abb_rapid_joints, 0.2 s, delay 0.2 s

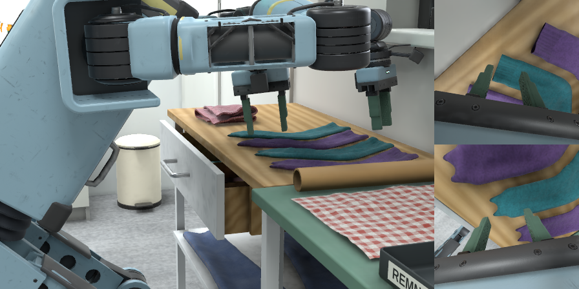R joints 127 21 -87 122 88 -96 37, 400 -47 841, 12 -6 -99, 89 -43 14, 58. L joints 125 -7 -83 41 85 -85 -3, 661 -48 837, 10 -13 -99, -77 -63 0, 46. Torso joints 285. Base. Camera -18 -1200 1085, 25 94 -22, 97 -26 0
T_ROB_R: MoveAbsJ [127.4,20.6,-87.4,122.0,87.7,-96.5,36.6], vmax, fine, tool0;
T_ROB_R: g_MoveTo 58.3;
T_ROB_L: MoveAbsJ [124.5,-6.6,-83.3,41.2,85.5,-84.9,-3.2], vmax, fine, tool0;
T_ROB_L: g_MoveTo 45.9;
Set_torso [284.6];
Set_base [0.0,0.0,0.0];

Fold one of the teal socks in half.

T_ROB_R: MoveAbsJ [123.5,19.7,-91.0,121.0,82.1,-94.3,37.1], vmax, fine, tool0;
T_ROB_L: MoveAbsJ [121.1,-5.8,-84.9,43.1,82.6,-82.7,-2.7], vmax, fine, tool0;
Set_base [0.0,0.1,0.0];
